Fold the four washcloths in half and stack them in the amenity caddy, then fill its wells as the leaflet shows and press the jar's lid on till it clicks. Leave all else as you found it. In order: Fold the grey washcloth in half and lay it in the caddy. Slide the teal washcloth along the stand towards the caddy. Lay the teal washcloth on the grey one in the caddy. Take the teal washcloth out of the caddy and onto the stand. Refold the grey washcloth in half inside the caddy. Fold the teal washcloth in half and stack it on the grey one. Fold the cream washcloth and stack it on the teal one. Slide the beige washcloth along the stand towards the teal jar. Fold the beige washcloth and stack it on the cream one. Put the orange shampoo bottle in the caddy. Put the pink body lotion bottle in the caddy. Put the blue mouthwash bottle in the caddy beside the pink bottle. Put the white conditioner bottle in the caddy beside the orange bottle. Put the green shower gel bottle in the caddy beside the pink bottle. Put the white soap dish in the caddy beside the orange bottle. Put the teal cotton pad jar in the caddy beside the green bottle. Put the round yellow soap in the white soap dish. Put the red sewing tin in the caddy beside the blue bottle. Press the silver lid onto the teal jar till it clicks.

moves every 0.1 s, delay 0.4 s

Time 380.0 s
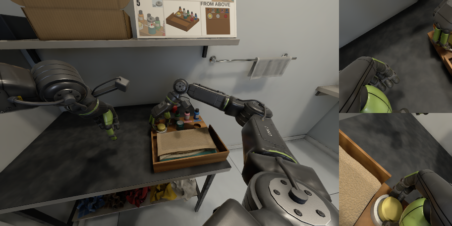C535 R487595355498600500405499470037t515518625i524571625m506570625r490543556l478542551e575561334 L451570321514599490533486407046t515484624i521423625m504422625r487422622l472420609e404506242 E467535

Rt500497500i500503500m500503500
Rt500495500i500506500m500505500
Rt500492500i500512500m500512500r500498503l501498502
Rt500495500i499512500r500497504l501497503
Rt500499500i499505500m500510500r500498506l500499504
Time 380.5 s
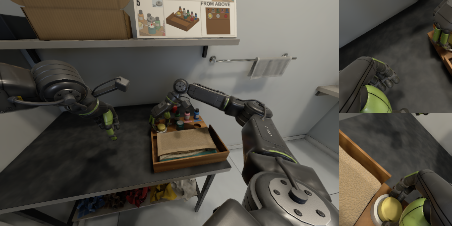C535 R487595355498600500405499470040t515516625i524571626m506571626r490543556l478542551e575561333 L451570321514599490533486407046t515484624i521423625m504422625r487422622l472420609e404506242 E467535

Rm500502500r500499504l500499503
Rt500502500i500498500m500499500
R500497499r500500502l500500502
R500491499r500500502l501500502
